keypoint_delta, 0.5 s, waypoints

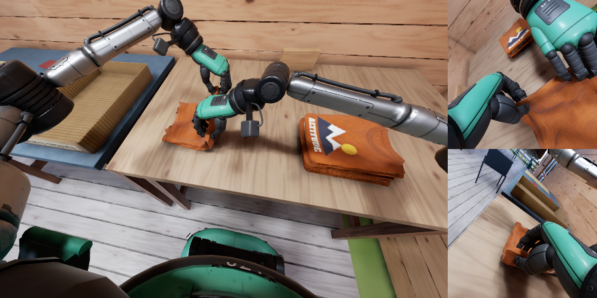R -58 333 270, -20 98 5, -95 -20 25, 14, tips 15 33 125, 21 61 126, 4 62 125, -12 61 121, -28 63 109. L -35 310 416, 0 100 1, -97 0 25, 3, tips 15 -39 124, 21 -57 126, 4 -57 125, -13 -51 122, -28 -52 109. Base. Head 11 46. Camera 1218, -3 84 54, 100 4 0

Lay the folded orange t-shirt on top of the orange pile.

R526504495484502505459484512t500493500i500507500m500506500r500507500l501507500 L500500500504500499496500501t504470486i499518492m500509496r500501499l500500500 B500500500
